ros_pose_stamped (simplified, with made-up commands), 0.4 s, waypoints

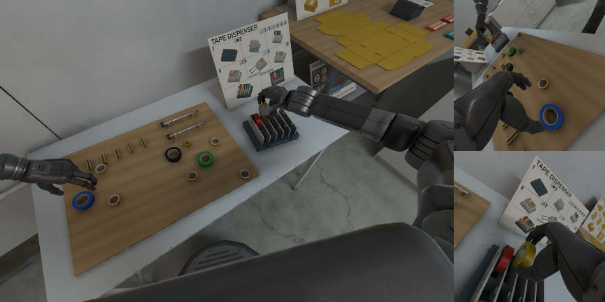R 577 -287 123, 25 4 -97, 96 13 26, 55, tips 15 12 124, 23 81 125, 6 82 125, -10 43 56, -22 42 51. L 401 380 99, 0 -4 -100, -1 100 -4, 82, tips 15 2 124, 24 -95 125, 7 -95 125, -10 -40 66, -22 -39 60. Base. Head -13 56. Camera 64 -15 679, 53 -12 -84, -22 -97 0
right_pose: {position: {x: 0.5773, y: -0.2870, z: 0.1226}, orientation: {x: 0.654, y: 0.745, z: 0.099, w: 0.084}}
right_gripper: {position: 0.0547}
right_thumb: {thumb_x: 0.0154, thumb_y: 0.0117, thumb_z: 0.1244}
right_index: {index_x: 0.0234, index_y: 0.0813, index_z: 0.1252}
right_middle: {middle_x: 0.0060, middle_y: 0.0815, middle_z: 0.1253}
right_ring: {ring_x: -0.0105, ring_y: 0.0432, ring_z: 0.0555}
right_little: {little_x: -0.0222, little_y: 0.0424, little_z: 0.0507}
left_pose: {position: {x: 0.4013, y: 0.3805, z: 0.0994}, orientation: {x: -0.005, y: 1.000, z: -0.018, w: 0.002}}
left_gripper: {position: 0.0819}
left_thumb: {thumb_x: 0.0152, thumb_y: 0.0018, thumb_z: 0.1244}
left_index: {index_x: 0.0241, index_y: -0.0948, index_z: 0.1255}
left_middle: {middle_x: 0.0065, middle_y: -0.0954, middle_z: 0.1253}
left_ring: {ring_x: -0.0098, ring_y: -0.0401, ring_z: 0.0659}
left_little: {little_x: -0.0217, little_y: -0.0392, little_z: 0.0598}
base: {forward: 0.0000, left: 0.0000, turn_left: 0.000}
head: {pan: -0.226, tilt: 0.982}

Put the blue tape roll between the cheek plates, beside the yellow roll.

right_pose: {position: {x: 0.5774, y: -0.2868, z: 0.1228}, orientation: {x: 0.654, y: 0.745, z: 0.100, w: 0.083}}
right_gripper: {position: 0.0411}
right_thumb: {thumb_x: 0.0163, thumb_y: 0.0278, thumb_z: 0.1226}
right_index: {index_x: 0.0225, index_y: 0.0722, index_z: 0.1245}
right_middle: {middle_x: 0.0065, middle_y: 0.0735, middle_z: 0.1235}
right_ring: {ring_x: -0.0102, ring_y: 0.0426, ring_z: 0.0556}
right_little: {little_x: -0.0215, little_y: 0.0415, little_z: 0.0515}
left_pose: {position: {x: 0.3975, y: 0.4073, z: 0.0606}, orientation: {x: 0.002, y: 1.000, z: 0.000, w: 0.000}}
left_thumb: {thumb_x: 0.0153, thumb_y: 0.0015, thumb_z: 0.1244}
left_index: {index_x: 0.0240, index_y: -0.0950, index_z: 0.1255}
left_middle: {middle_x: 0.0065, middle_y: -0.0951, middle_z: 0.1253}
left_ring: {ring_x: -0.0099, ring_y: -0.0406, ring_z: 0.0651}
left_little: {little_x: -0.0215, little_y: -0.0393, little_z: 0.0600}
base: {forward: 0.0001, left: -0.0006, turn_left: 0.000}
head: {pan: -0.213, tilt: 0.984}
